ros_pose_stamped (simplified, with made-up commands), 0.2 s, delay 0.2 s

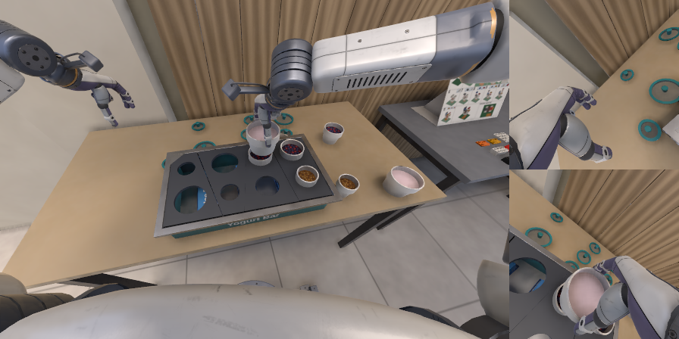R 526 4 220, 0 -1 -100, 96 27 0, 96, tips 15 -9 124, 24 103 125, 6 101 125, -10 42 56, -22 42 51. L 561 440 237, 0 0 -100, -100 -7 0, 80, tips 15 1 124, 23 -94 125, 6 -94 126, -10 -40 66, -21 -40 59. Base. Camera 126 5 535, 62 4 -78, 6 -100 0
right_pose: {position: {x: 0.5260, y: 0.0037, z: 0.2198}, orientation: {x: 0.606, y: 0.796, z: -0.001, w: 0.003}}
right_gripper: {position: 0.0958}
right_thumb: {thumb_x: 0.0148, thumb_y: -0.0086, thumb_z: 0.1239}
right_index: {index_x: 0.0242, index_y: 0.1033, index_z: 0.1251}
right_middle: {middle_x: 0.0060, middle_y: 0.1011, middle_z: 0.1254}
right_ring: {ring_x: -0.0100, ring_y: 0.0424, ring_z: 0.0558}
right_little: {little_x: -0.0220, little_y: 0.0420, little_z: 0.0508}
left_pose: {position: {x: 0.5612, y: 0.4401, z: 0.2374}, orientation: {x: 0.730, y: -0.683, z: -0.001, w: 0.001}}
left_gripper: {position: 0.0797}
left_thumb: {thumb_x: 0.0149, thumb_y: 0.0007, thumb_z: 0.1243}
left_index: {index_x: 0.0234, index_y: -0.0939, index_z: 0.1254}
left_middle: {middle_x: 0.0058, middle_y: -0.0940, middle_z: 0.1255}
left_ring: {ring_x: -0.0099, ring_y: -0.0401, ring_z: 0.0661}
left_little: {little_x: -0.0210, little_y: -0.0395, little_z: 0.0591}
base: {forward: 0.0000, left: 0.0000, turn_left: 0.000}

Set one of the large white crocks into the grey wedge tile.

right_pose: {position: {x: 0.5045, y: 0.1024, z: 0.2033}, orientation: {x: 0.606, y: 0.796, z: 0.000, w: 0.002}}
right_gripper: {position: 0.0811}
right_thumb: {thumb_x: 0.0159, thumb_y: 0.0179, thumb_z: 0.1270}
right_index: {index_x: 0.0233, index_y: 0.0907, index_z: 0.1280}
right_middle: {middle_x: 0.0060, middle_y: 0.0874, middle_z: 0.1254}
right_ring: {ring_x: -0.0104, ring_y: 0.0419, ring_z: 0.0564}
right_little: {little_x: -0.0216, little_y: 0.0420, little_z: 0.0507}
left_pose: {position: {x: 0.5607, y: 0.4402, z: 0.2373}, orientation: {x: 0.730, y: -0.683, z: 0.000, w: 0.001}}
left_gripper: {position: 0.0793}
left_thumb: {thumb_x: 0.0148, thumb_y: 0.0004, thumb_z: 0.1243}
left_index: {index_x: 0.0234, index_y: -0.0936, index_z: 0.1254}
left_middle: {middle_x: 0.0058, middle_y: -0.0942, middle_z: 0.1255}
left_ring: {ring_x: -0.0100, ring_y: -0.0401, ring_z: 0.0657}
left_little: {little_x: -0.0207, little_y: -0.0396, little_z: 0.0592}
base: {forward: 0.0001, left: -0.0001, turn_left: 0.000}
